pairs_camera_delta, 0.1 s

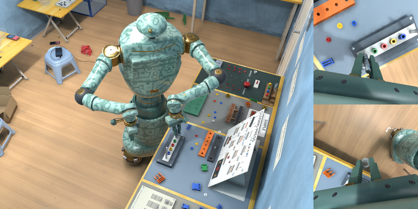R -138 175 1673, -1 69 73, -34 -69 64, 18. L 117 162 1772, 11 83 54, -90 31 -30, 16. Base. Camera 1479, 1 -68 -73

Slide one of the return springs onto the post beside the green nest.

R: position x=+0 y=+0 z=+0 grip=-18 | L: position x=+0 y=+0 z=+1 rotation rx=-0.1 ry=+0.0 rz=+0.0 grip=+15 | base forward=+0 left=+0 turn_left=+0.0
